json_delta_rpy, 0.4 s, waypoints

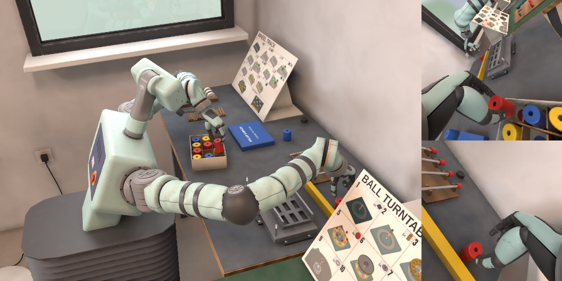R 714 -338 863, 0 0 -100, 98 19 0, 28, tips 12 11 104, 12 68 106, 5 36 62. L 443 37 884, 7 -10 -99, -56 82 -12, 17, tips 12 -19 105, 12 -58 105, 6 -38 52. Base. Camera 111 -1150 1648, 21 82 -53, 96 -29 -6

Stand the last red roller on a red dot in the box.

{"right": {"position": {"x": -1.1, "y": -0.5, "z": -16.4}, "rotation": {"roll": -0.2, "pitch": 0.5, "yaw": 0.0}, "thumb": {"thumb_x": 0.1, "thumb_y": -0.3, "thumb_z": 0.0}, "index": {"index_x": 0.0, "index_y": 0.2, "index_z": 0.0}, "middle": {"middle_x": 0.0, "middle_y": 0.1, "middle_z": -0.2}}, "left": {"position": {"x": -1.3, "y": -2.5, "z": -6.9}, "rotation": {"roll": 0.0, "pitch": 0.1, "yaw": -1.5}, "grip": 0.01, "thumb": {"thumb_x": 0.9, "thumb_y": -11.5, "thumb_z": -2.9}, "index": {"index_x": 1.3, "index_y": 9.9, "index_z": -2.1}, "middle": {"middle_x": 0.0, "middle_y": 0.5, "middle_z": 0.4}}, "base": {"forward": -0.1, "left": 0.0, "turn_left": 0.0}}
